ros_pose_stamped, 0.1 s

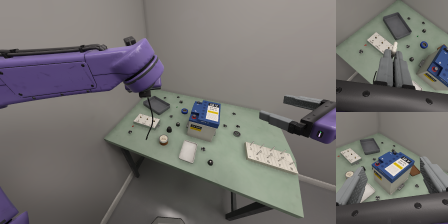R 417 -314 447, 87 39 -31, 47 -84 26, 94. L 496 107 460, 76 18 -63, 24 -97 2, 7. Base. Camera 134 5 665, 75 4 -66, 6 -100 0
right_pose: {position: {x: 0.4166, y: -0.3144, z: 0.4468}, orientation: {x: -0.761, y: -0.275, z: -0.586, w: 0.043}}
right_gripper: {position: 0.0940}
left_pose: {position: {x: 0.4958, y: 0.1069, z: 0.4599}, orientation: {x: -0.895, y: -0.112, z: -0.429, w: 0.044}}
left_gripper: {position: 0.0066}
base: {forward: 0.0000, left: 0.0000, turn_left: 0.000}

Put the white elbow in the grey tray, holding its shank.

right_pose: {position: {x: 0.4167, y: -0.3146, z: 0.4467}, orientation: {x: -0.762, y: -0.275, z: -0.585, w: 0.043}}
left_pose: {position: {x: 0.4811, y: 0.1840, z: 0.4670}, orientation: {x: -0.892, y: -0.166, z: -0.414, w: 0.071}}
left_gripper: {position: 0.0000}
